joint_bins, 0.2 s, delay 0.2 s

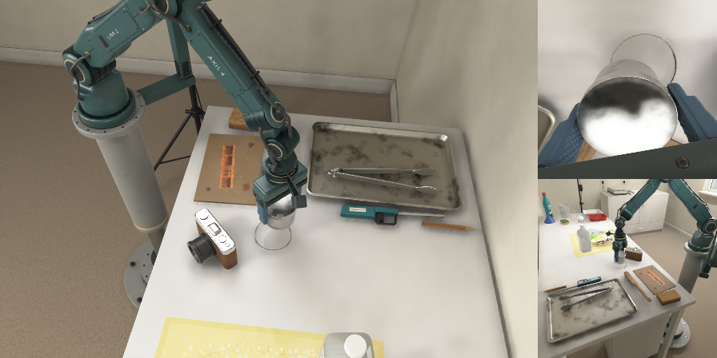R joints -22 46 98 0 36 22, 452 186 90, -1 0 -100, 0 -100 0, 78. Camera 879 -166 883, -50 38 -78, 60 80 0

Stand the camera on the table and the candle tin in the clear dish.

129 132 128 128 124 127 140
